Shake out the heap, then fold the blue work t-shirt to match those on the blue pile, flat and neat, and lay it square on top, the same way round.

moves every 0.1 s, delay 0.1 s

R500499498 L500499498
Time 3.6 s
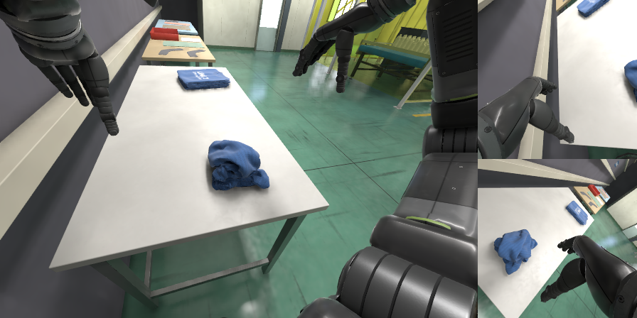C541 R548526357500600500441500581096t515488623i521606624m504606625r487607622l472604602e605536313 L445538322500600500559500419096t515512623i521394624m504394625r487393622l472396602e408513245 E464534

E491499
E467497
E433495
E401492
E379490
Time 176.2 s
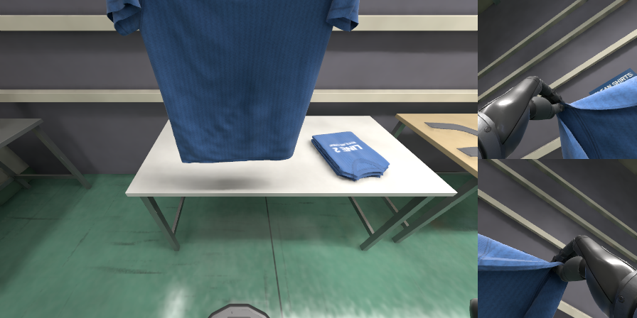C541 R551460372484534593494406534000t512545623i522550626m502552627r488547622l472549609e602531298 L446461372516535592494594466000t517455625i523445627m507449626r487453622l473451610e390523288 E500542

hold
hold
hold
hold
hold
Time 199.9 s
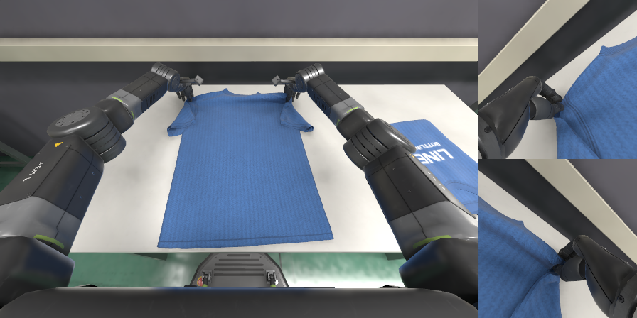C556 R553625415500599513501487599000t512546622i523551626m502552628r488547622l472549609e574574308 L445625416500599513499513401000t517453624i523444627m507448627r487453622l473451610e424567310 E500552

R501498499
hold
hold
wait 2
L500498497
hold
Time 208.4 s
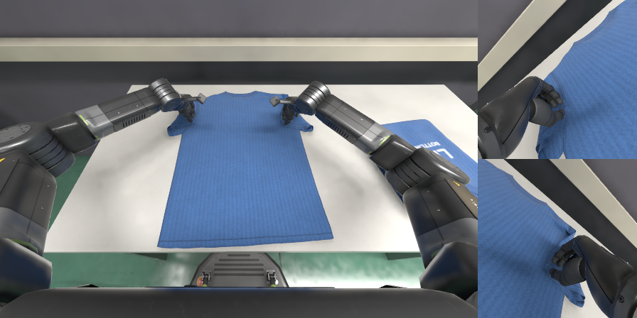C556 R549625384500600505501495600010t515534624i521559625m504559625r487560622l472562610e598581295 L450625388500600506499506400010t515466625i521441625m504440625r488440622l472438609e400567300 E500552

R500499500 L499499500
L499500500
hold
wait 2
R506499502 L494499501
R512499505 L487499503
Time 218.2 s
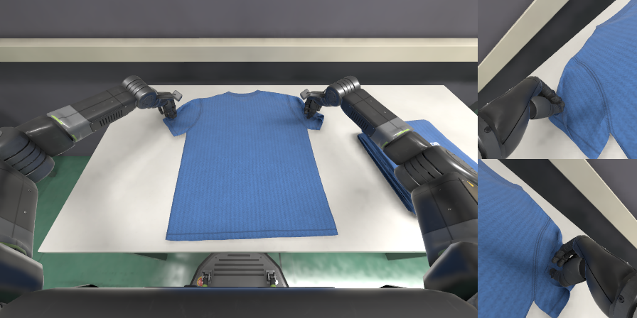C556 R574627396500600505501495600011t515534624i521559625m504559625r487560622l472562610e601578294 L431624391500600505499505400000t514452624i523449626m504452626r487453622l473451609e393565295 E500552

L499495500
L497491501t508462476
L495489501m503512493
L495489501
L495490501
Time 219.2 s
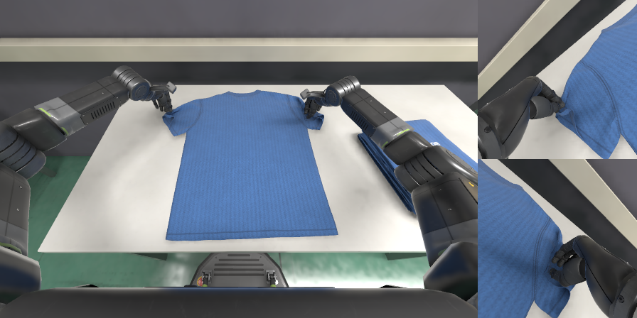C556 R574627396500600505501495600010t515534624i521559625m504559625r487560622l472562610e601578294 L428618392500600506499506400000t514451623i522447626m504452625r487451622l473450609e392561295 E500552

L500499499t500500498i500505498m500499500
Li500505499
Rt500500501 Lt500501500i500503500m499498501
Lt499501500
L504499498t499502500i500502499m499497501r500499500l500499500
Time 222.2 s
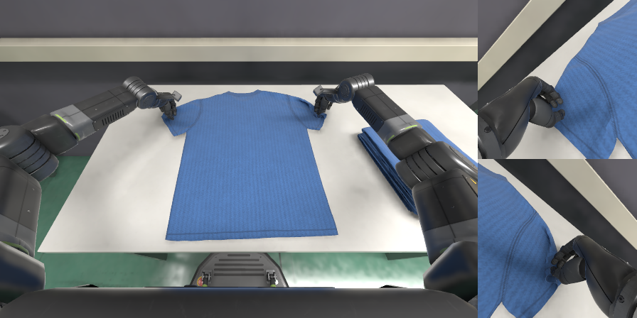C556 R587626400499600505501495600003t515538624i521556625m504556625r487551622l473553609e601576296 L428626393500600505499505400010t515466624i521440626m504441625r487440622l472438609e394565296 E500552

R515499505 L483499504
R516499505r500499500 L484499505
R516499504 L484499504
R516498504 L484499504
R515498504 L483499504
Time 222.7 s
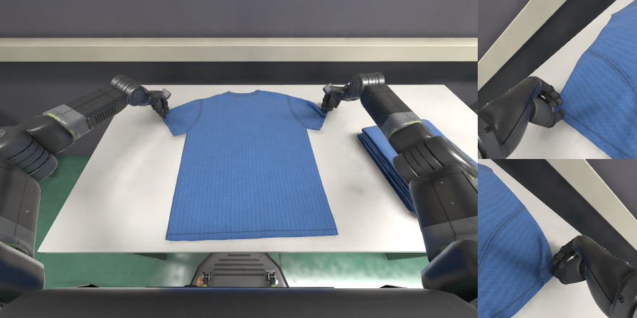C556 R596626403499600505501495600002t515538624i521555625m504555625r487550622l473552609e598574298 L419626396500600505499505400010t515466624i521440626m504441625r487440622l472438609e394565295 E500552

R516499505 L483499505
R516499505t500496500i500504500m500505500r500511500l500508500 L483499505
R515498505 L484499504
R515498504r500508500 L483499504
R511499501500500499500m500501500l500504500e472480518 L483499504
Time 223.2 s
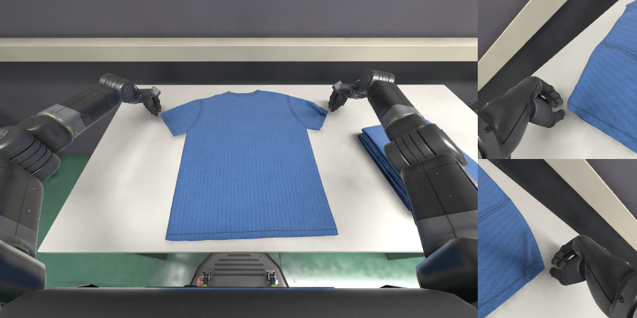C556 R605626406499600505501495600009t515535624i521558625m504559625r487559622l473559609e589567305 L410626399500600505499505400010t515466624i521440626m504441625r487440622l472438609e395566296 E500552

Re482487511 L485499503
Rl500502500 L491498502
L498498500
hold
hold
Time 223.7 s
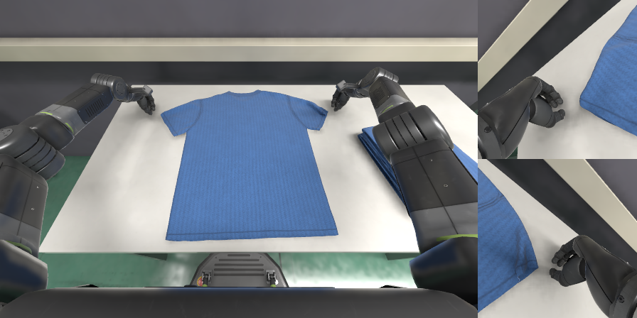C556 R607626407500600505501495600010t515534624i521559625m504560625r487560622l473562609e584564308 L405626401500600505499505400010t515466624i521440626m504441625r487440622l472438609e396566297 E500552

hold
R499498498t500499500i500501500m500501500r500501500l500501500e503502498 Lt500501501i500499500m500498500r500498500l500499500
R498493496t500493500i500507500m500506500r500506500l500507500e520511489 L500496498500501500500t500507501i500493500m500493500r500493500l500493500
R494491491500499500500t500488500i500512500m500512500r500510500l500510500e535517480 L501494498t500512500i500488500m500488500r500490500l500488500
R493489488500498500500t500486500i500514500m500513500r500510500l500511500 L501493498501502500500t500514500i500487500m500487500r500490500l500487500
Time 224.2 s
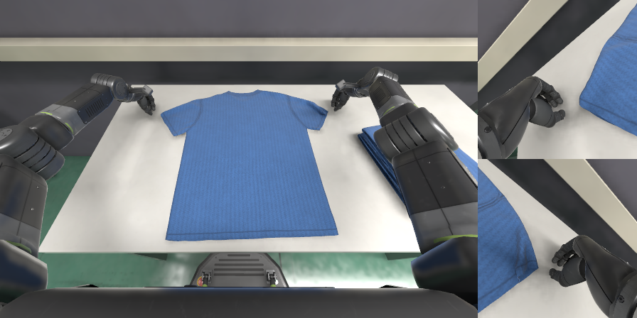C556 R606625406500600505500495600018t515530624i521563625m504564625r487564622l472566609e593568303 L404626401500600505499505400019t515470625i521436626m504436625r487436622l472433610e396566297 E500552

R492491488499497501500m500509500r500510500l500509500 L501494497t500509500i500491500r500490500
R492489490499497501500 L500494497500502500500
R492489490499498500500 L500494498500502500500
R490487489499497500500 L501493498501502500500
R484479482499495500500 L502488496501504500500
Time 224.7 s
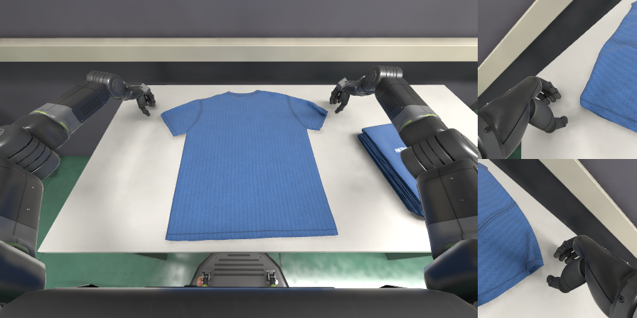C556 R602620401500600503496497600042t515518624i521575625m504575625r487576622l472577609e603570297 L405623400500600506495506400041t515481625i521425626m504425625r487424622l472423610e394565296 E500552

R479471474498494500500 L502484495501505500500e494492498
R476466470498493500500 L502482495502506501500
R474469470498492501500 L502483495502506501500
R470480469498490501500 L503489496501506500500
R466491467499488501500 L503495497501505500500
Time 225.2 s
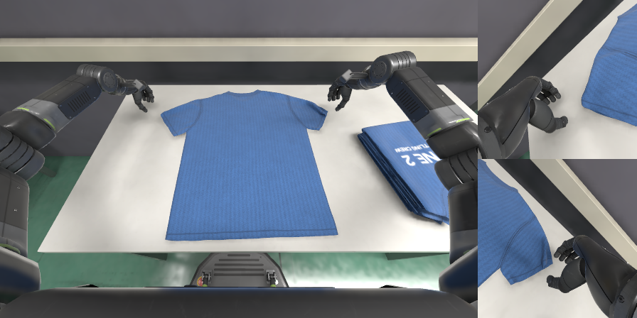C556 R590606387500600501483499599042t515518624i521575625m504575625r487576622l472577609e614568287 L406616399500600509485509402041t515481625i521425626m504425625r487424622l472423610e390562294 E500552

R464496466499487500500 L504498498501505501500
R464496466499487500500 L504497498501506501500
R463496465499487501500e508499490 L504497497501506500500
R464496466499488501500e507498492 L504498497501505500500
R463496466500488501500 L504498497501505501500
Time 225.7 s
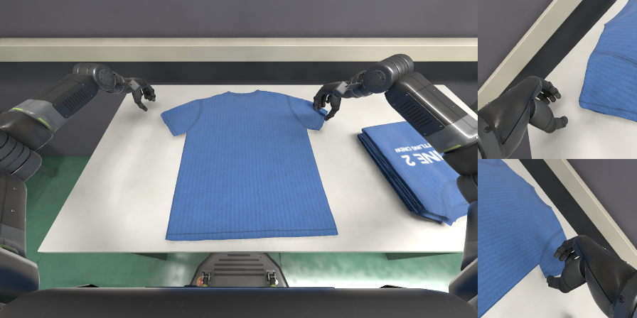C556 R570604369501600500461500592042t515518624i521575625m504575625r487576622l472577609e620568280 L408615398500599511475510404041t515481625i521425626m504425625r487424622l472423610e390562293 E500552

R463496466500487501500 L504498497501506501500
R464495466500487500500 L505497497501506500500
R464496466499487500500 L505497497501505500500
R464496466499488500500 L504497498501505501500
R464496466499488501500 L504497498501506501500
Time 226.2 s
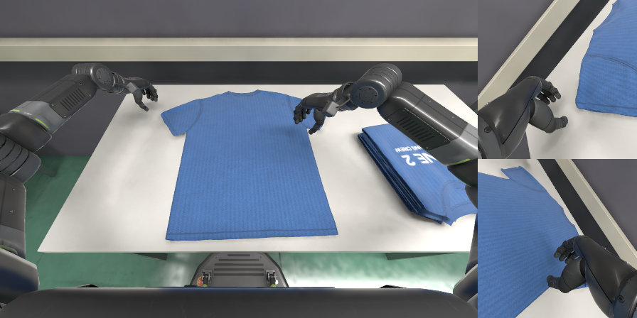C556 R550602351500600500440500580042t515518624i521575625m504575625r487576622l472577609e621569279 L410614397500599512465511407041t515481625i521425626m504425625r487424622l472423610e389563292 E500552

R464496465500487501500 L505497497501506501500
R464496466500487500500 L505497497501505501500
R464496466499488500500 L504497497501505501500
R464496466499488500500 L503498497501505500500
R464496466500487500500e487502514 L504498498501506500500
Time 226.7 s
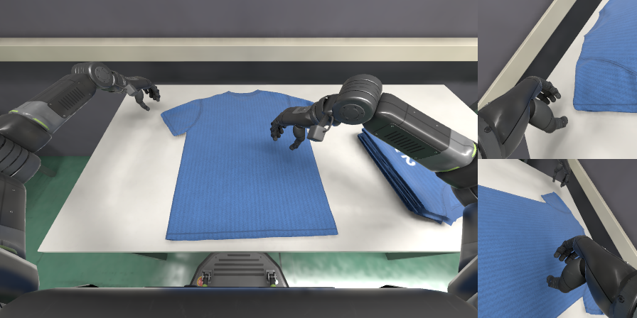C556 R531600333500600500424500564042t515518624i521575625m504575625r487576622l472577609e616572284 L412613396499599514455512412041t515481625i521425626m504425625r487424622l472423610e389563292 E500552

R464495466500487501500 L504497498501506501500
R465496466500488501500 L505497497501505501500
R465496466500488500500 L505498497501505501500
R464496466500488500500 L505497497501506500500
R464497466500488500500 L505497498501506500500
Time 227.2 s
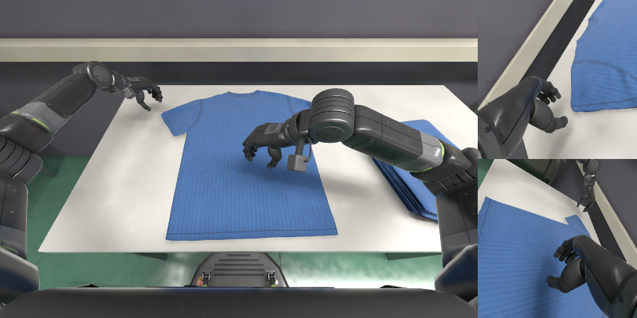C556 R511599315500600501410500545042t515518624i521575625m504575625r487576622l472577609e605574294 L415613395500599516446513417041t515481625i521425626m504425625r487424622l472423610e390564292 E500552

R463503469499489500500 L505500498501506501500
R461509473499490500500 L506501498501507501500
R461513475500492499500 L507502498501508502500
R461514476500492499500 L507503498501508502500
R460515476500492499500 L507504498501507501500
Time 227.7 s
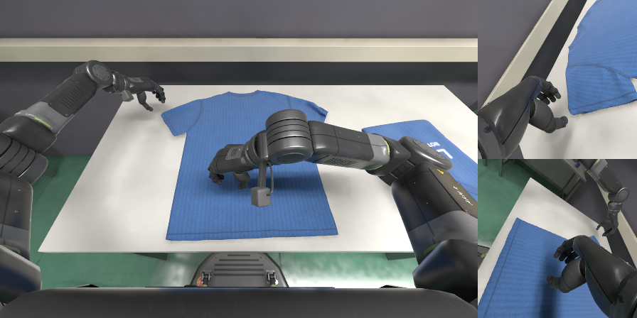C556 R490603299502600500404502527042t515518624i521575625m504575625r487576622l472577609e584580303 L418614395500598518435513425041t515481625i521425626m504425625r487424622l472423610e392566293 E500552

R460515476500492499500 L507504499501507501500
R460514476500492500500 L507503499501508502500
R461514476500492500500 L506503498501508502500
R461515476500492500500 L507503498501508502500
R460515476500492499500e456505500 L507503498501508501500
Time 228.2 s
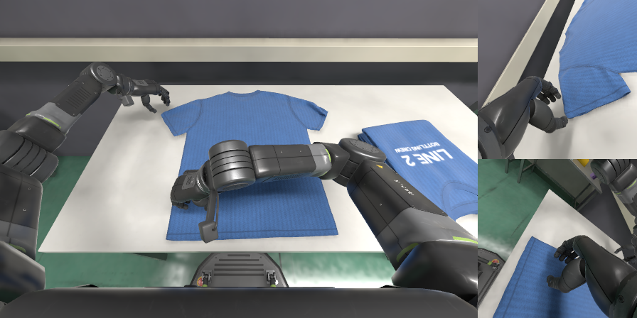C556 R468612287504600500401504512042t515518624i521575625m504575625r487576622l472577609e560586306 L421617395500598519425513436041t515481625i521425626m504425625r487424622l472423610e395568295 E500552

R460514476500492499500e456500500 L507503498501508501500
R465512479500494500500e463490502 L506503498500507502500
R479507487500496501500e479489502 L505501499
R495501496
hold
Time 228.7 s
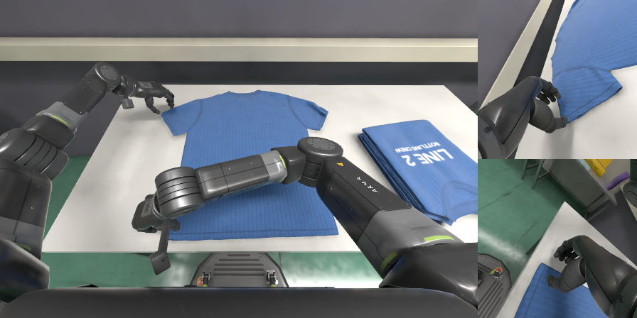C556 R451618277505600500400505501042t515518624i521575625m504575625r487576622l472577609e545583307 L424618394500598520418512444041t515481625i521425626m504425625r487424622l472423610e398568297 E500552

hold
hold
hold
R501503499 L500502498
R501506499 L500505496
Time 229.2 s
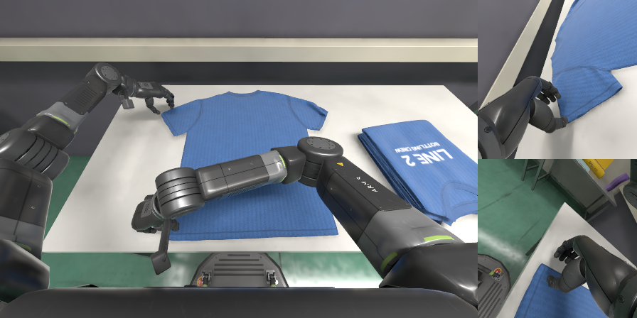C556 R451619277505600500400505501042t515518624i521575625m504575625r487576622l472577609e545583306 L423619394500598520418511444041t515481625i521425626m504425625r487424622l472423610e397569297 E500552

R501508499 L500507495
R501508499 L500507496
R500508498 L500507496
R500507498500500500500 L500507496
R501507498 L500507496e498502497
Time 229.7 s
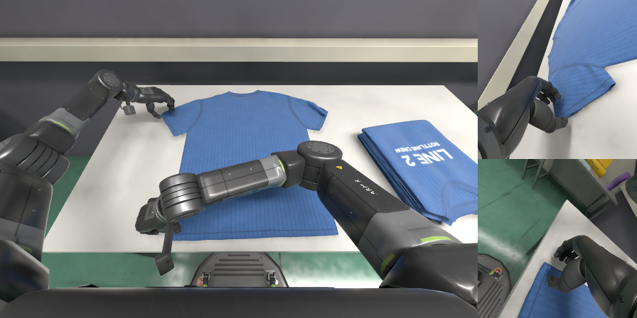C556 R451623277505600500400505501042t515518624i521575625m504575625r487576622l472577609e546586305 L423624392500598520418511444041t515481625i521425626m504425625r487424622l472423610e396571295 E500552

R501508499 L501507496e498501498
R501508499 L501507497
R501507499 L501507498
R501504499 L501503499
hold
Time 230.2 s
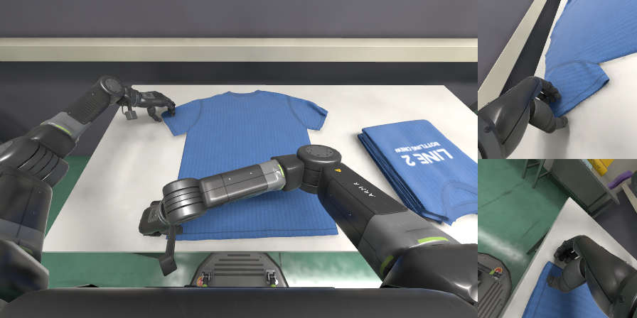C555 R451627277505600500400505501042t515518624i521575625m504575625r487576622l472577609e546588305 L423627392500598520418511444041t514481625i521425626m504425625r487424622l472423610e396572295 E500552

hold
R501500500t500505500i500495500m500495500r500494500l500496500 L502503500t501493500i500506500m500505500r500506500l500504500
R503500500 L502503501
R504500500t500505500m500495500r500494500l500496500 L503503501i500506500m500505500r500506500l500504500
R504500500t500504500i500495500m500495500r500494500l500495500 L504503501t501494500i500506500m500505500r500506500l500505500
R504500500t500504500i500495500m500495500r500494500 L504503500t501495500i500506500m500505500r500506500
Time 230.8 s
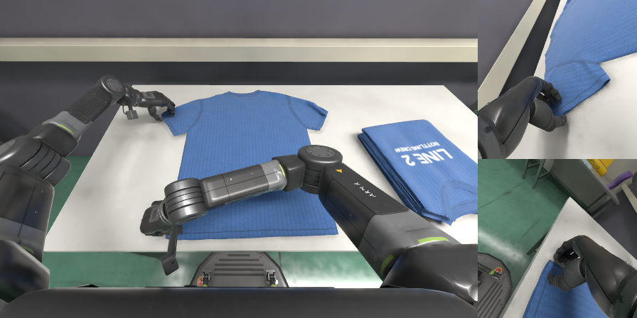C555 R452627277505600500400505501032t515523624i521571625m504569625r487569622l472573609e547588305 L423627392500598520418511444031t514477625i521432626m504431625r487431622l472427610e397572296 E500552

Ri500495500m500495500r500494500l500495500 L504502500t501494500i500506500m500505500r500506500l500505500
R503500499t499504500i500495500m500495500r500494500l500495500 L504502500t502494500i500506500m500505500r500506500l500506500
R504500499t499504500i500495500m500495500r500494500l500494500 L504502501t502494500i500506500m500505500r500506500l501506500
R504500499t500504500i500495500m500495500r500494500l500494500 Lt502494500i500506500m500505500r500506500l501506500
R504500500t500504500i500495500m500495500r500494500l500494500 L503502500t502493500i500506500m500505500r500506500l500506500
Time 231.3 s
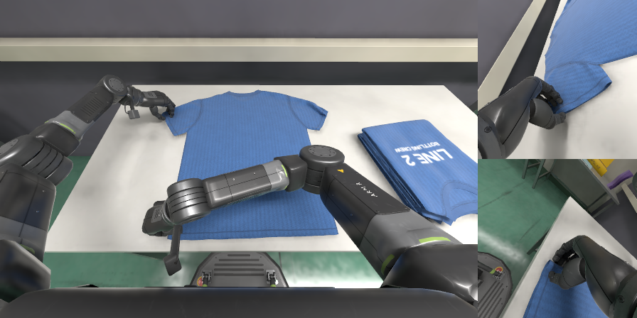C555 R453627277505600500400505501019t515529624i521563625m504561625r487559622l472564610e549588305 L424627393500598520418511444015t514471625i521441626m504439625r487441622l472436610e398572297 E500552

R503500500t500504500i500495500m500495500r500494499l500494500 L504502500t501493500i500507500m500505500r500506499l500506500
R503499499t500505500i500494500m500495500r500494499l500494500 L504502501t501493499i500507499m500505500r500506499l500506500
R504499499t500505500i500494500m500494500r500494500l500494500 L504501501t501493499i500508498m500505500r500506500l500506500
R504500499t500505500i500494500m500494500r500495500l501494500 Lt501494500m500505500r500505500l500506499
R503500499t500505500i500494500m500494500r500496500l501494500 L503501500t501494500m500505500r500504500l500506499
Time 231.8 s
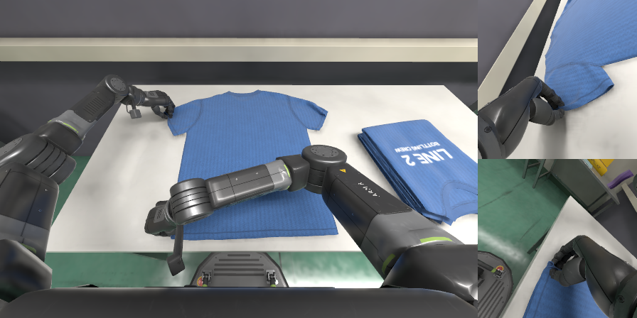C556 R455627277505600500400505501004t515535624i521555626m504553626r487550622l472554610e550588305 L425627394500598520418511444001t514464625i521449626m504447626r487450622l472446610e399572297 E500552

R503500499t500505500i500493499m500494500 L503501500t501498499m500506499
Rt500506499i500494498 Lt502487496i499507497m500503498
Rt500508499 Lt504471488i498515494m500506496
Rt501512497i500494498m501496498 Lt507457478i497522489m501509494
Rt503529488i499486494m501491495 Lt508454474i497526487m501511494
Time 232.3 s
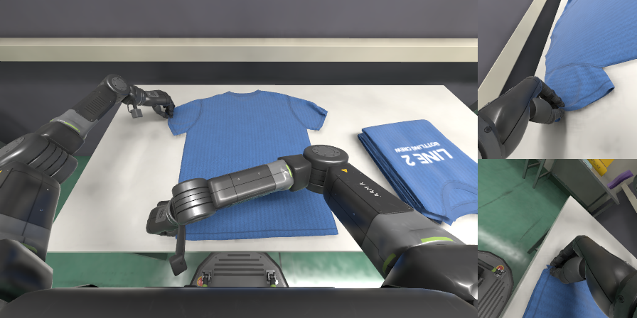C556 R455627277505600500400505501000t514536626i521549625m504549627r487547622l473549610e550588305 L426627394500598520418511444000t513462625i521450626m504450625r487453622l472451609e399572297 E500552

Rt506542477i497478489m502487492
Rt508545473i498475486m502486491 Lt508456474
Rt508544474m503487492 Lt508456474i497526486m503511494
Ri497475487
hold
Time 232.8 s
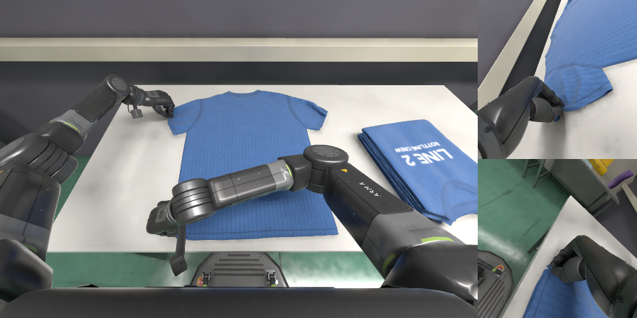C556 R455627277505600500400505501000t514540624i522548625m503549626r487547622l473549610e550588305 L426627394500598520418512444000t513459625i521450626m503450625r487453622l472451609e399572297 E500552

hold
Rt508543475
hold
R501497499 L502493498501501500500
R502492499500500501500 L504482498501502501500
R502488499 L505474499502503501500t507460477i497525487m501511494
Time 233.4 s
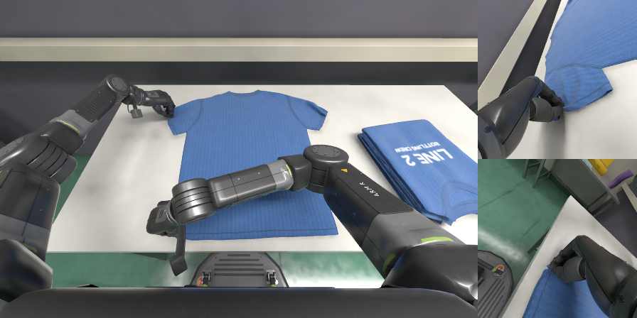C556 R456627277505600500400505501000t514540624i522548625m503549626r487547622l473549610e551588305 L426625394500598521417512445000t513459625i521449626m504450625r487453622l472451609e398571297 E500552

R503487499500500502500 L506472499502503501500t506467484i497521491m501509496
R504488499 L507472499502503501500t505475489i498516493m501507497
R505488499500500501500 L510473499501503501500t504477491i498514494m501506497
R506488499500500501500 L513474499501503501500i498514494e499486503
R506489499500500502500 L515475498501503501500
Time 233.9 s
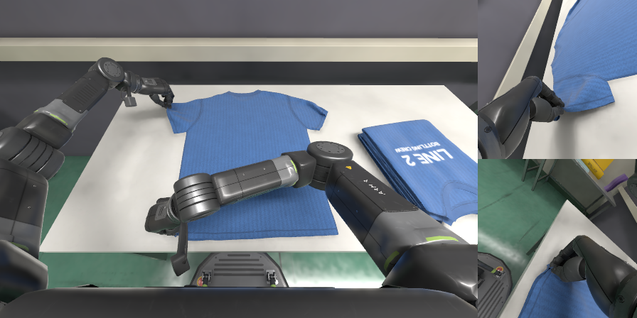C556 R457620277503600500400503501000t513541624i522548625m503549626r487547622l473549610e553585306 L430611394500597524414512450000t513460625i522449626m503450625r487453622l472451609e396565297 E500552

R507490499 L516475499502503501500
R508490499500500501500 L517478499502503501500
R508490500500500501500 L519479499502503501500
R509490500500500501500 L520479499501502501500
R510491499500500501500 L521481499501502501500
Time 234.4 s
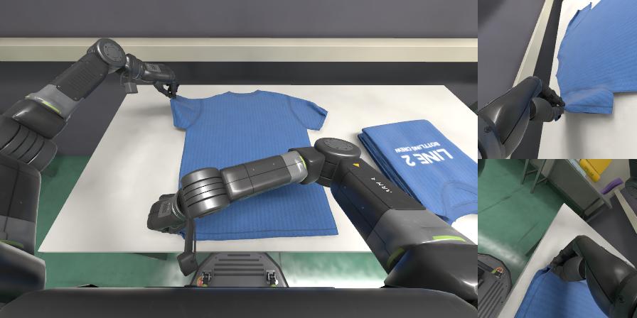C556 R461615277500600500400500501000t513541624i522548625m503549626r487547622l473549610e557584307 L439600394499596527411512455000t514460625i523449626m503449625r487453622l472451609e397560299 E500552

R510492499500500502500 L522482499502503501500
R510493499 L523484498502503501500
R510493499500500501500 L524484498501503501500
R510493499500500501500 L524485499501503501500
R511494500500501501500 L525488499502502501500
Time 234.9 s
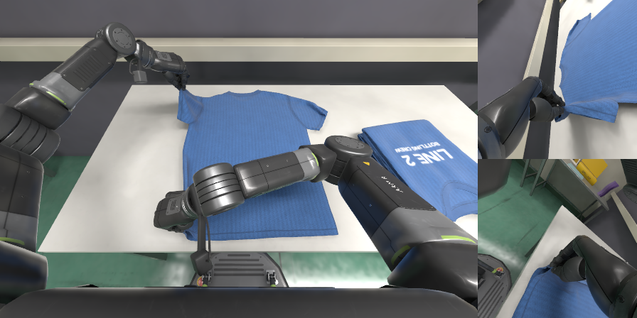C556 R466612277498600500400498501000t513541624i522548625m503549626r487547622l473549610e562583307 L451591394499596529409511460000t514460625i523449626m503449625r487453622l472451609e401557302 E500552

R511495499500500501500 L526489499502502501500e509493506
R512495499500500501500 L526489499502503501500e511492508
R512495499500500501500 L527490499502503501500
R512497499500500501500 L527494499501502501500
R511497499500500502500 L528494499501502501500
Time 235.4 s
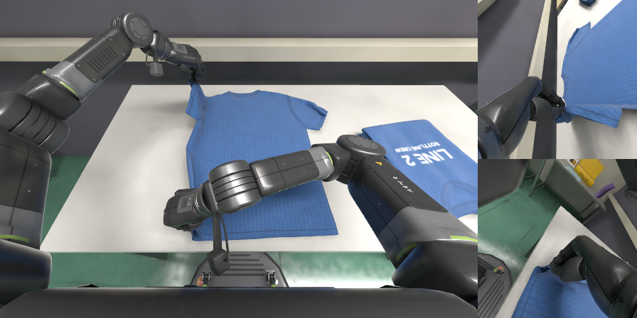C556 R471609277496600500400496501000t513541624i522548625m503549626r487547622l473549610e568582307 L464586394498595532407510465000t514459625i523449626m503449625r487453622l472451609e407554306 E500552

R512497499 L527495499502503501500
R509498499 L520496498
L510498498
R501499499
hold
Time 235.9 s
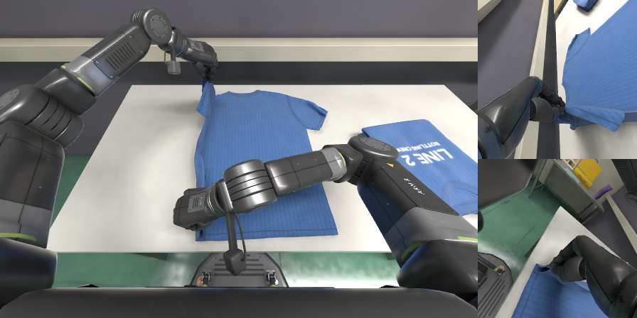C556 R475609277494600500400494501000t513541624i522548625m503549626r487547622l473549610e572582306 L474585394498594534406510468000t514459625i523449626m503449625r487453622l472451609e411553308 E500552

hold
L500498499
hold
hold
hold
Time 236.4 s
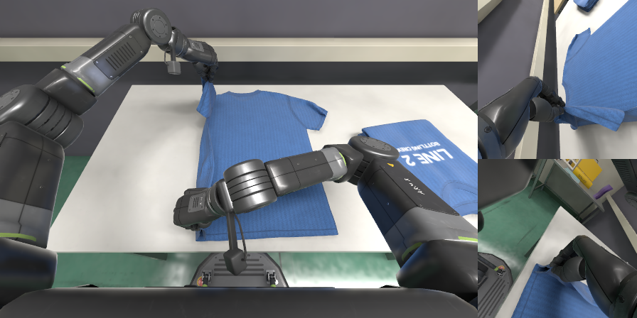C556 R475609277494600500400494501000t513541624i522548625m503549626r487547622l473549610e572582306 L474585394498594534406510468000t514459625i523449626m503449625r487453622l472451609e411553308 E500552

hold
hold
hold
hold
L501499499
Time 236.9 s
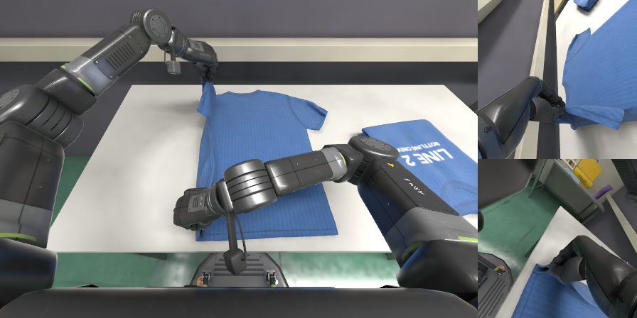C556 R475609277494600500400494501000t513541624i522548625m503549626r487547622l473549610e572582306 L474585394498594534406510468000t514459625i523449626m503449625r487453622l472451609e411553308 E500552

hold
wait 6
R505499499500500501500 L511499499501501501500
R509499499 L521500499501502501500
R512500500500500501500 L527501499501503501500
R512500500500500502500 L526501499501502501500e515497506
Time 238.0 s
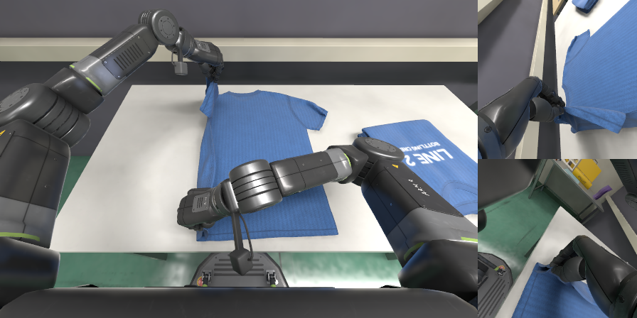C556 R478609277493600500400493501000t513541624i522548625m503549626r487547622l473549610e576582305 L481585394498594535405509470000t514459625i523449626m503449625r487453622l472451609e415553310 E500552

R511500499e515498496 L525502499502502501500e514497505
R510500499 L524503499502502501500
R509501499501500501500 L523505499502502501500
R510503499 L523507498501503501500
R510503499500500501500 L523507499501503500500
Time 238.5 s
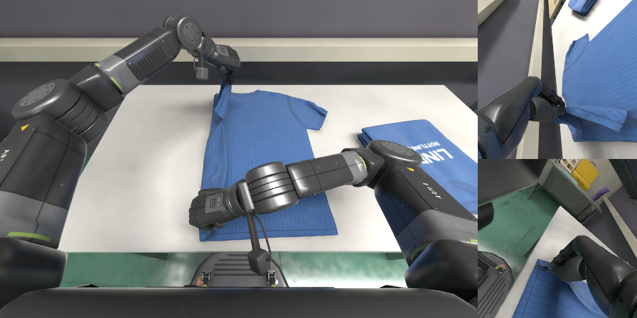C556 R483610277491600501400491501000t513541624i522548625m503549626r487547622l473549610e584582302 L494588394498593537404508475000t514459625i523449626m503449625r487453622l472451609e423553312 E500552

R510503499 L523508499502502500500
R509503499500500501500 L522509499502502501500
R509504499 L521511498502503501500
R509505499500500501500 L520512499502503501500
R508505499500500502500 L519513499502502501500
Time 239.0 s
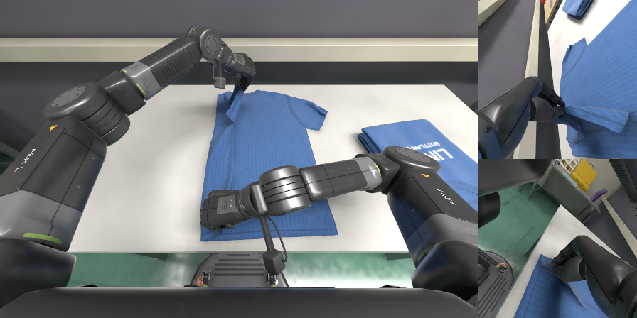C556 R488612277489599500401489501000t513541624i522548625m503549626r487547622l473549610e591583298 L505594394499592540402508480000t514459625i523449626m503449625r487453622l472451609e432557314 E500552

R507505499 L518514499501502501500
R507506500 L517516498501503501500
R507507500500500501500 L516517499502503501500
R506507499 L515517499502502501500
R505507499500500501500 L513518498502502501500e514507500
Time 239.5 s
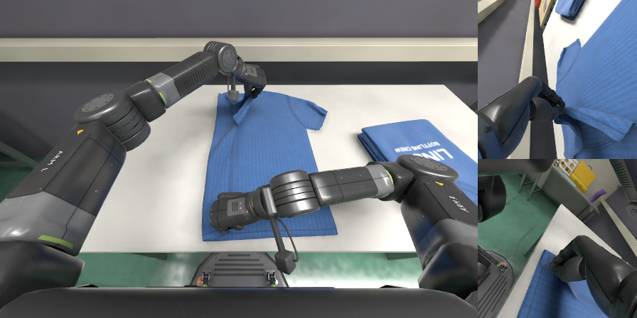C556 R492616277487599500401487501000t513541624i522548625m503549626r487547622l473549610e598585293 L515604394499591542401506484000t514459625i523449626m503449625r487453622l472451609e441561314 E500552

R505508499500500502500 L512520499502503500500e513507499
R504509499 L510521499502503500500e513510498
R504509499500500501500 L509521498502503501500e513513498
R503508500 L507520499502503501500e512511497
R502509499500500501500 L504523499501503501500
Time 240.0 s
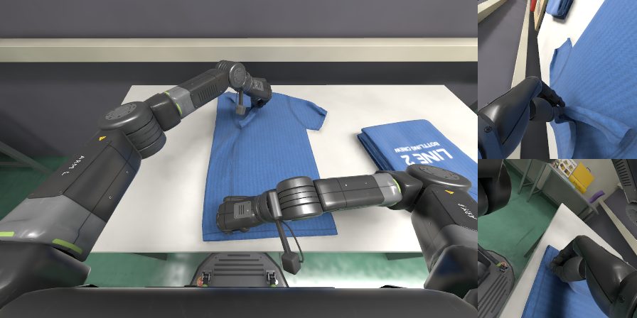C556 R494621278484599500401484501000t513541624i522548625m503549626r487547622l473549610e602586289 L520616394500589545401505490000t514459625i523449626m503449626r487453622l472451609e447566313 E500552

R501509499 L503522499502502501500
R501509499500501501500 L503521498502502501500
R500505499 L501513498
hold
hold
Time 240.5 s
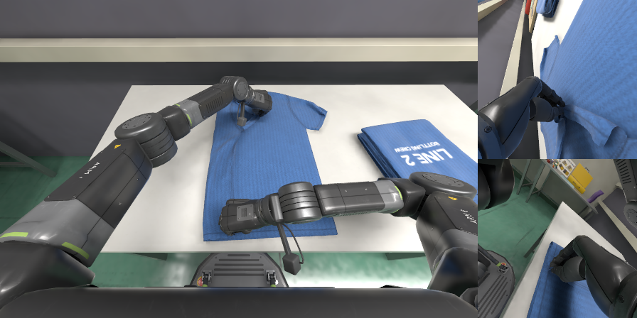C556 R495625278483599500402483502000t513541624i522548625m503549626r487547622l473549610e604588286 L522625394500588547400504493000t514459625i523449626m503449626r487453622l472451609e451571312 E500552

hold
hold
hold
R498499499
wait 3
R501500499
R503501499 L498499500
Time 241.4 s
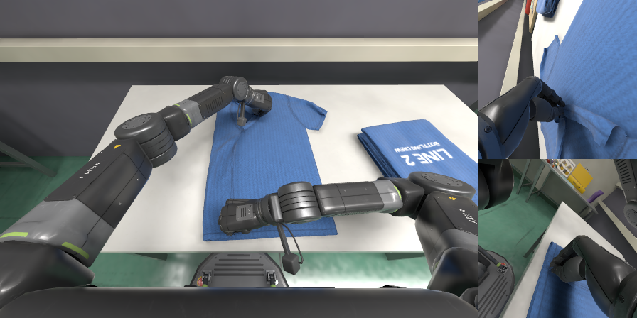C556 R495625278483599500402483502000t513541624i522548625m503549626r487547622l473549610e604588286 L522624394500588547400504493000t514459625i523449626m503449626r487453622l472451609e451571312 E500552

R504501499 L497499500
R503500499
R502500499 L498499498
hold
R499499499
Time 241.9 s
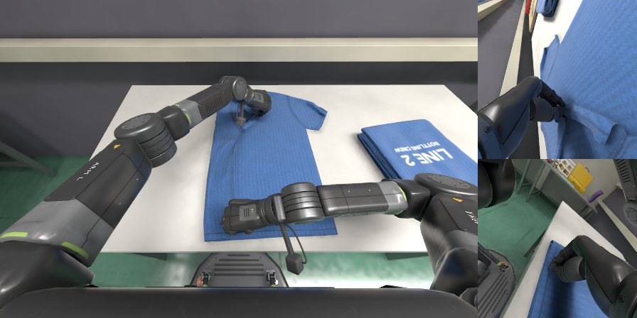C556 R497625278483599500402483502000t513541624i522548625m503549626r487547622l473549610e606587284 L521625394500588547400504493000t514459625i523449626m503449625r487453622l472451609e450571312 E500552

hold
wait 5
Rt507537479i497480490m502489493r500502500l499501500 Lt503480492i497512495m501505497r500498500l500498501
Rt504517491i499499499m501502497r500508500l498508501 Lt502495496i498499499m501495499r500491501l498491502
Rt502492499i500515501m501516500r499518501l499519500 Lt501511499i499486500m501484500r499482501l499481501
Rt502482500i500520501m501517499r500519500l501519500 Lt501517500i499482501m500487500r500481500l501480500
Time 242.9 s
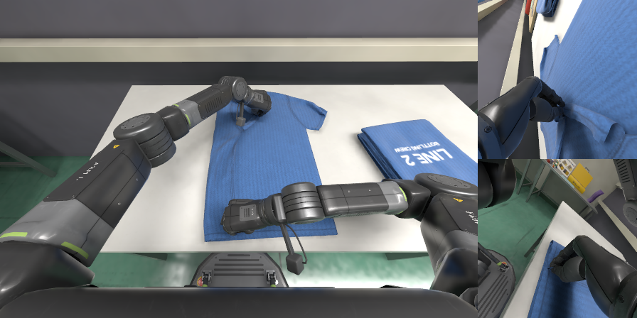C556 R497625278483599500402483502000t512541624i521549625m503553626r487552622l471554610e606587285 L521625395500588547400504493000t513459624i522447626m504446625r487447622l471445610e450571312 E500552

Rt503479501i499520499m501516499l501511499 L499498499t502519501i499482499m500486500
Rt501487501i500512499m500508500r501507499l501506499 Lt501510500i499492499m500493500r501493499l501494499
Rt500497500i500504499 Lt500503500
Rr500502500 Lt500499500i500501500
Ri500499500m500499500l500501500
